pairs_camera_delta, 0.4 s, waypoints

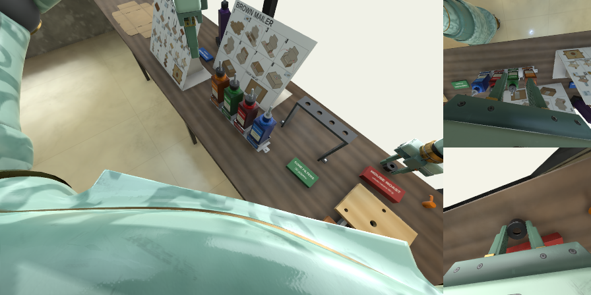R 649 74 568, 0 43 90, 51 78 -37, 37. L -76 -264 387, 0 43 90, -28 -87 41, 40. Base. Camera 567, 0 -43 -90

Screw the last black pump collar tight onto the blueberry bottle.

R: position x=-22 y=-45 z=-79 rotation rx=-0.4 ry=-11.0 rz=-22.4 grip=-5 | L: position x=+0 y=+0 z=+0 | base forward=+0 left=+0 turn_left=+0.0
